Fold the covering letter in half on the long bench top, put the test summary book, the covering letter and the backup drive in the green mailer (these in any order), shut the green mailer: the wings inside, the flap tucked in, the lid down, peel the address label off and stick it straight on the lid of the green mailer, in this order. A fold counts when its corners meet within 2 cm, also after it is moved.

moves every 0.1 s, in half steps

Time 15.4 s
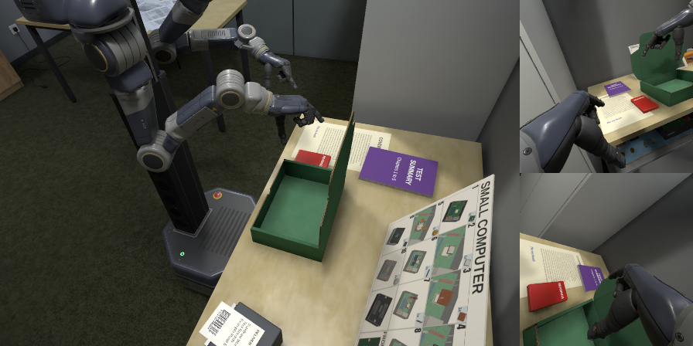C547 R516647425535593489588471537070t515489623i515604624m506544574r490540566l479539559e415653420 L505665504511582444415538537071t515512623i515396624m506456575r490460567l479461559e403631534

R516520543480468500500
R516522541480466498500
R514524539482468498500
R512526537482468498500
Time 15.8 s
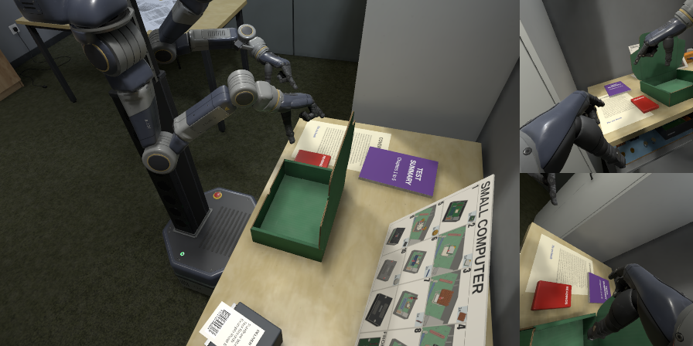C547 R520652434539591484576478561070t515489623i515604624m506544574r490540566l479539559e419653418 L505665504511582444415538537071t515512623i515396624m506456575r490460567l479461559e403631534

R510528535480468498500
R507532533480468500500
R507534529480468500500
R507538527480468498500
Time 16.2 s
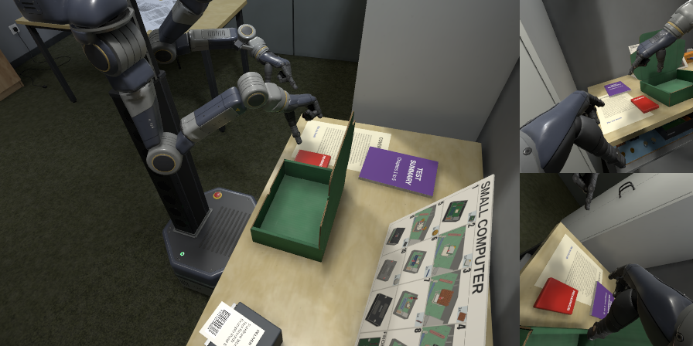C547 R523659441543588480559489580070t515489623i515604624m506544574r490540566l479539559e422652416 L505665504511582444415538537071t515512623i515396624m506456575r490460567l479461559e403631534

R505544526482468498500
R504552518484474500500
R501560510488482499500
R498564504494490499500
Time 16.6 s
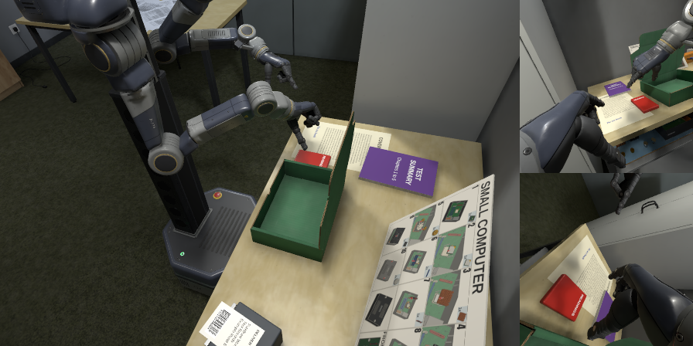C547 R524670445548585478542500591070t515489623i515604624m506544574r490540566l479539559e421652416 L505665504511582444415538537071t515512623i515396624m506456575r490460567l479461559e403631534

R496564498498496500500
R496560496
R495550494
R498528496
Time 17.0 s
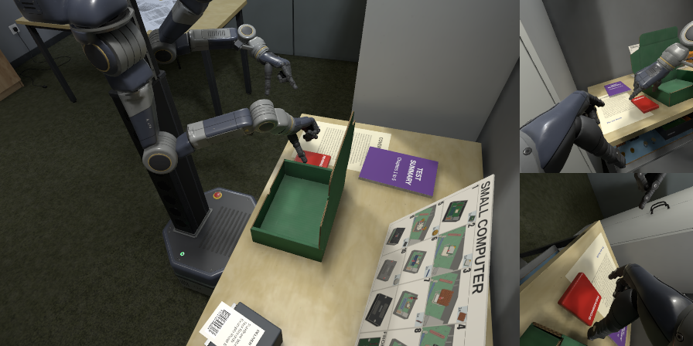C547 R524683444548585478540501592070t515489623i515604624m506544574r490540566l479539559e417653418 L505665504511582444415538537071t515512623i515396624m506456575r490460567l479461559e403631534

hold
R498500500
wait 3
R498498500
R498496500
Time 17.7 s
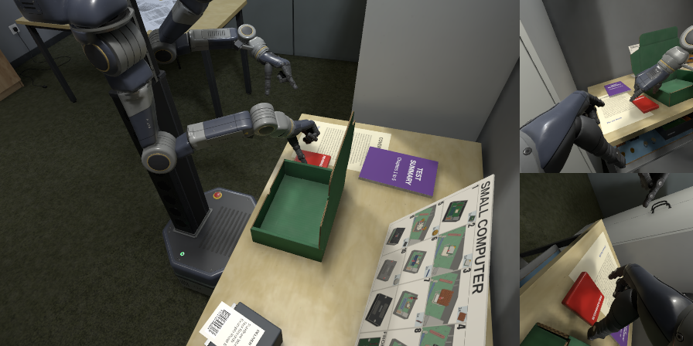C547 R524684444548585478540500592070t515489623i515604624m506544574r490540566l479539559e417653419 L505665504511582444415538537071t515512623i515396624m506456575r490460567l479461559e403631534

hold
hold
hold
hold
hold
R498500500
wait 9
R503512494506494497500
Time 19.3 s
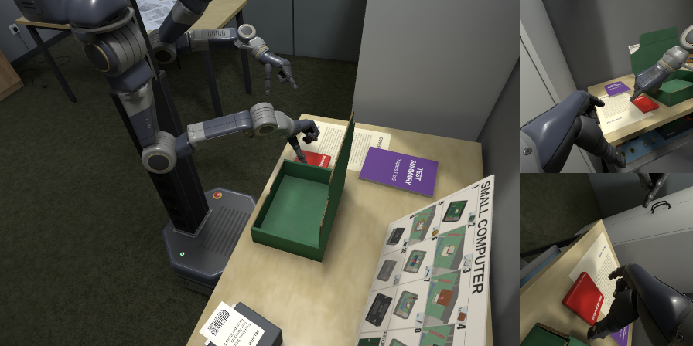C547 R524684444549585479540500592070t515489623i515604624m506544574r490540566l479539559e417653419 L505665504511582444415538537071t515512623i515396624m506456575r490460567l479461559e403631534

R507526487510490495500
R507532487506492497500
R502530496
R500526498
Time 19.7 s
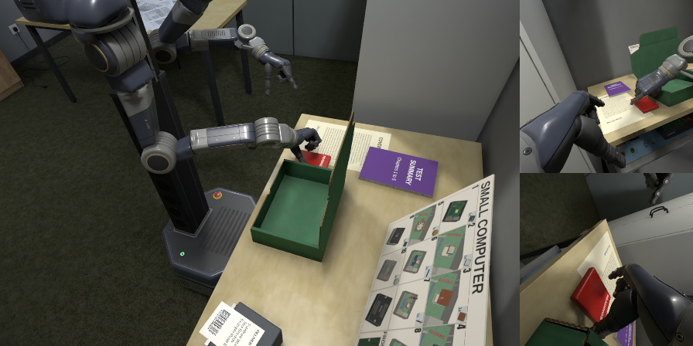C547 R525691442551585485535496593070t515489623i515604624m506544574r490540566l479539559e417653418 L505665504511582444415538537071t515512623i515396624m506456575r490460567l479461559e403631534

R498524500
R498514500
hold
R498500500
Rt500509502i500491502
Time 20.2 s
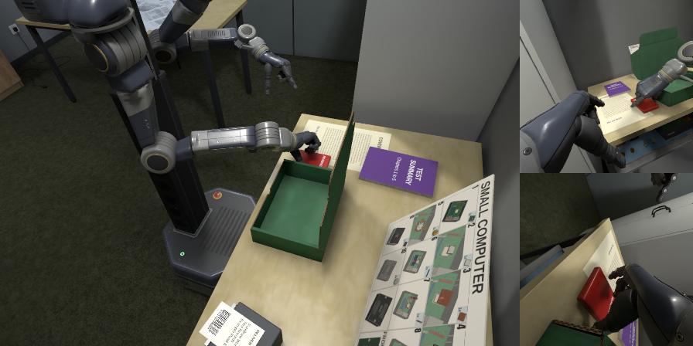C547 R525694442551585485535496593070t515489623i515604624m506544574r490540566l479539559e417653419 L505665504511582444415538537071t515512623i515396624m506456575r490460567l479461559e403631534

Rt500517502i500482502
Rt500516501
Rt500511500i500490500
Rt500499500i500499500
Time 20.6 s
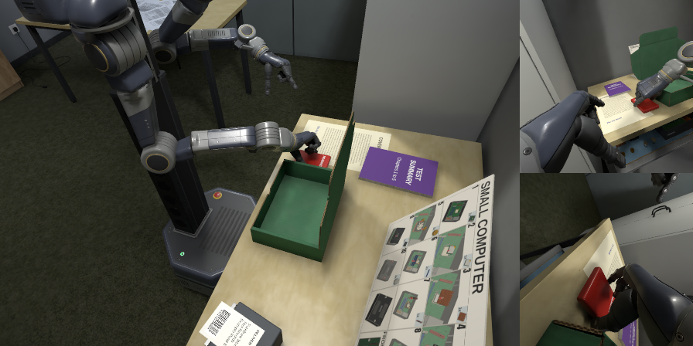C547 R525694442551585485535496593049t515503624i515590625m506544574r490540566l479539559e417653419 L505665504511582444415538537071t515512623i515396624m506456575r490460567l479461559e403631534

Rt500507501i501492501m500500498r500500498l500500499
Rt500516501i501484500m500500497r500500497l501500497
Rt500520500i501481499m500500497
Rt501520500i501480499m500500497r500500497l501501497
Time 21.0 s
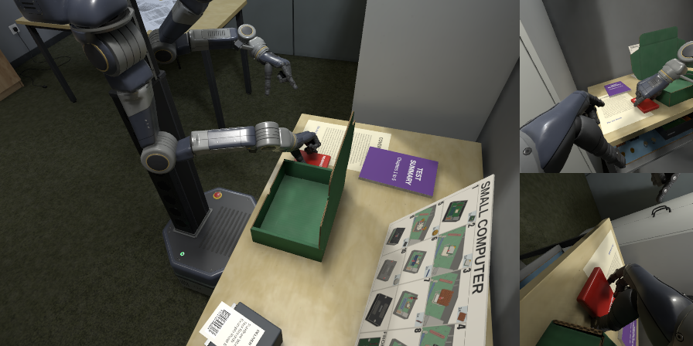C547 R525694443551585485535496593048t515503625i515588626m506544571r490540564l479539557e417653419 L505665504511582444415538537071t515512623i515396624m506456575r490460567l479461559e403631534

Rt501520499m500500497r500500497l500500497
R498494500m500500497r500500497
R498472500m500500497r500500497l500500498
R498448500
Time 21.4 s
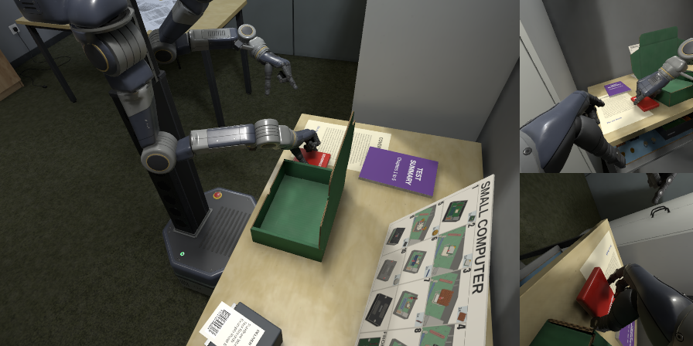C547 R525690443551585485535496593047t516503625i516588626m506544568r491540560l479539554e417653419 L505665504511582444415538537071t515512623i515396624m506456575r490460567l479461559e403631534

R498430500m500500497r500500497l500501498
R498426500
R498450500m500500497r500501498l500501498
hold
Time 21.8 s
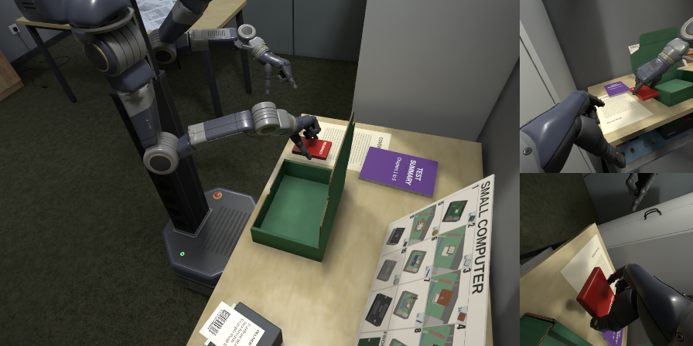C547 R525678442551585484535496593047t516503625i516588626m506544565r491540558l479540552e419653417 L505665504511582444415538537071t515512623i515396624m506456575r490460567l479461559e403631534

R498498500m500501498l500501499
Rr499501499
R498492498
R493466491500506500500
R488442477500512498500r500502499l500501500
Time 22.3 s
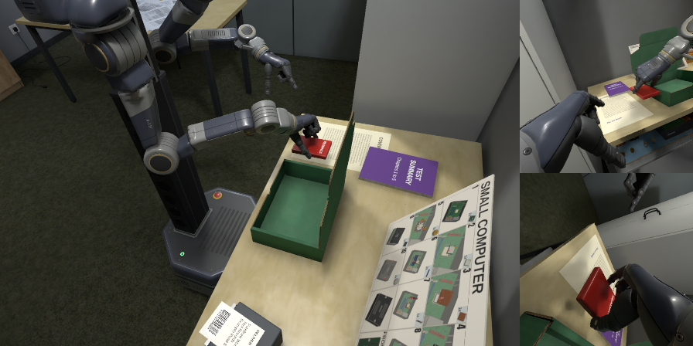C547 R525676442550585484537496593048t516503625i516588626m506545563r490541557l478541551e419653417 L505665504511582444415538537071t515512623i515396624m506456575r490460567l479461559e403631534

R475444456500522500500
R465460437500530500500
R460478426500534500500
R460492422500536500500
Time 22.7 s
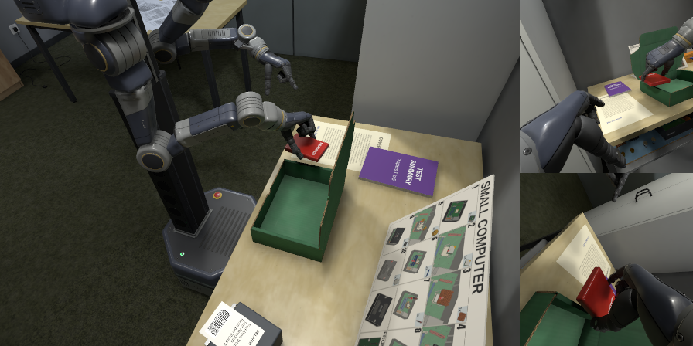C547 R518667429546585474555496584048t516503625i516588626m506545563r490543556l478542551e413653421 L505665504511582444415538537071t515512623i515396624m506456575r490460567l479461559e403631534

R460498420500538500500
R460498420500538500500
R460498422498538500500
R462498421498538500500
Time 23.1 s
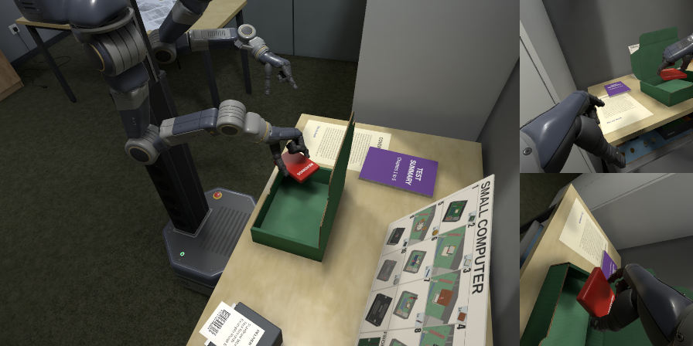C547 R509667411537585462576495565048t516503625i516588626m506545563r490543556l478542551e404652429 L505665504511582444415538537071t515512623i515396624m506456575r490460567l479461559e403631534

R462498421500538500500
R462498420500538500500e489496529
R462500420500536500500
R462498420498536500500
